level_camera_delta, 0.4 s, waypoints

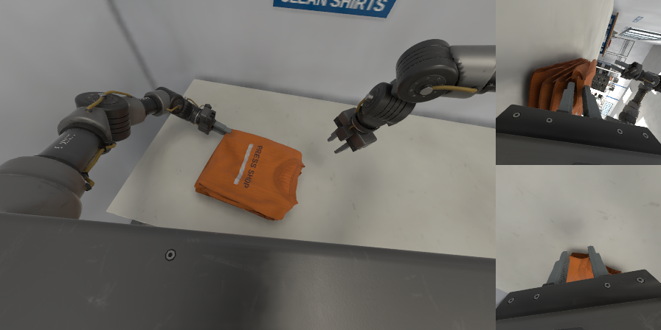R 293 470 352, -8 98 19, 37 21 -90, 36. L -83 561 480, 88 32 -34, 30 -95 -11, 17. Base. Head 5 60. Camera 642, 0 87 50, 100 0 0

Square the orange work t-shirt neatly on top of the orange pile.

R500500500500499500500 L502494500500501500512 B500500499 E496500
